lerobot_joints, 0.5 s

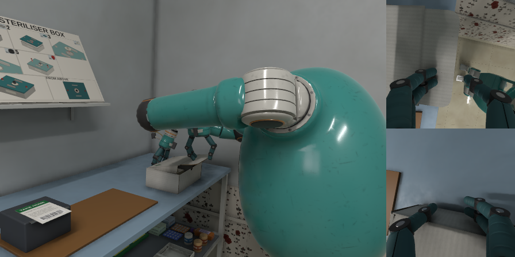R joints 61 30 -34 70 -123 80 -73, 611 -118 64, 25 28 -93, 33 -92 -19, 50, tips 0 -34 145, 12 33 147, -12 33 146. L joints 86 16 -63 88 -98 87 -82, 384 -132 146, -6 -22 -97, -97 -21 10, 50, tips 0 34 145, 12 -34 146, -12 -33 147. Torso joints 483. Base. Camera -129 742 398, 54 -83 -14, -84 -55 5
{"right_j1.pos": 61.0, "right_j2.pos": 30.0, "right_j3.pos": -33.8, "right_j4.pos": 70.1, "right_j5.pos": -123.0, "right_j6.pos": 80.4, "right_j7.pos": -73.3, "right_grip.pos": 40, "right_thumb_x.pos": 0.0, "right_thumb_y.pos": -34.4, "right_thumb_z.pos": 145.4, "right_index_x.pos": 11.5, "right_index_y.pos": 32.7, "right_index_z.pos": 146.6, "right_middle_x.pos": -11.5, "right_middle_y.pos": 33.1, "right_middle_z.pos": 146.3, "left_j1.pos": 86.2, "left_j2.pos": 16.3, "left_j3.pos": -62.8, "left_j4.pos": 87.6, "left_j5.pos": -98.1, "left_j6.pos": 87.1, "left_j7.pos": -81.9, "left_grip.pos": 40, "left_thumb_x.pos": 0.0, "left_thumb_y.pos": 33.9, "left_thumb_z.pos": 145.5, "left_index_x.pos": 11.5, "left_index_y.pos": -33.8, "left_index_z.pos": 146.3, "left_middle_x.pos": -11.5, "left_middle_y.pos": -32.5, "left_middle_z.pos": 146.9, "t1.pos": 483.3, "forward.pos": 0.0, "left.pos": 0.0, "turn_left.pos": 0.0}

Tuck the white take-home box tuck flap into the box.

{"right_j1.pos": 60.9, "right_j2.pos": 30.0, "right_j3.pos": -33.8, "right_j4.pos": 70.1, "right_j5.pos": -123.0, "right_j6.pos": 80.4, "right_j7.pos": -73.3, "right_grip.pos": 40, "right_thumb_x.pos": 0.0, "right_thumb_y.pos": -33.8, "right_thumb_z.pos": 145.3, "right_index_x.pos": 11.5, "right_index_y.pos": 32.7, "right_index_z.pos": 146.6, "right_middle_x.pos": -11.5, "right_middle_y.pos": 33.2, "right_middle_z.pos": 146.2, "left_j1.pos": 89.4, "left_j2.pos": 16.5, "left_j3.pos": -61.5, "left_j4.pos": 93.8, "left_j5.pos": -97.7, "left_j6.pos": 89.4, "left_j7.pos": -74.8, "left_grip.pos": 39, "left_thumb_x.pos": 0.0, "left_thumb_y.pos": 34.1, "left_thumb_z.pos": 145.5, "left_index_x.pos": 11.5, "left_index_y.pos": -33.8, "left_index_z.pos": 146.3, "left_middle_x.pos": -11.5, "left_middle_y.pos": -32.0, "left_middle_z.pos": 146.2, "t1.pos": 483.3, "forward.pos": 0.1, "left.pos": 0.0, "turn_left.pos": 0.0}
